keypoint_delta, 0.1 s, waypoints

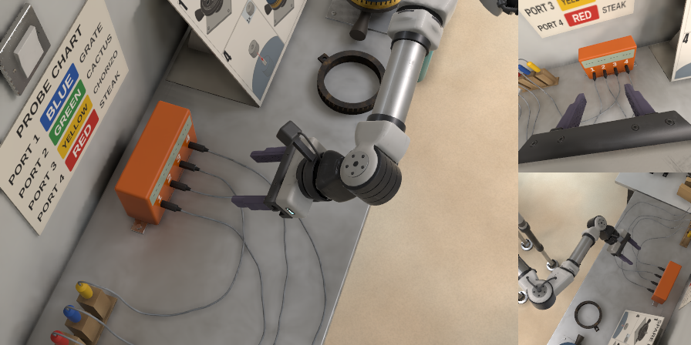R -62 1041 517, -75 59 29, 35 -1 94, 70. Camera 1196, -4 89 45, 100 5 0

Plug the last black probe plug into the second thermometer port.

done
